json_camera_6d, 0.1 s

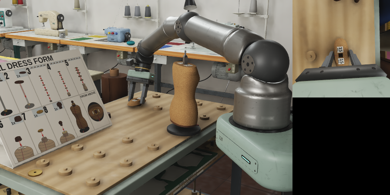R -41 11 1644, -19 98 -2, -83 -15 54, 49. Base. Camera 492, -1 -96 -27
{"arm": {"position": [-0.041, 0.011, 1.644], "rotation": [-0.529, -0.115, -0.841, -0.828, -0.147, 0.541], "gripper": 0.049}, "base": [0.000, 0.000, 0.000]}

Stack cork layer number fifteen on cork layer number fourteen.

{"arm": {"position": [-0.041, 0.006, 1.644], "rotation": [-0.529, -0.114, -0.841, -0.828, -0.149, 0.541], "gripper": 0.043}, "base": [0.000, 0.000, 0.000]}
